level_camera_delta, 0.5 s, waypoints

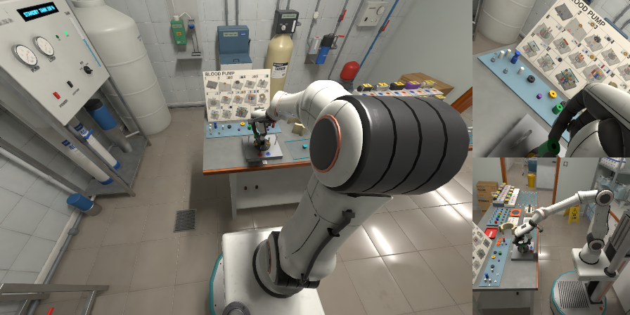R 109 565 613, 1 100 1, -27 0 96, 6, tips 24 47 154, 27 84 156, 9 64 89, -15 61 79, -31 59 72. Base. Camera 671, 0 77 64, 100 0 0

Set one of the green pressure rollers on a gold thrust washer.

R501513501502500499494t503514495i502486493m500500500r500501500l501499501 B500500500
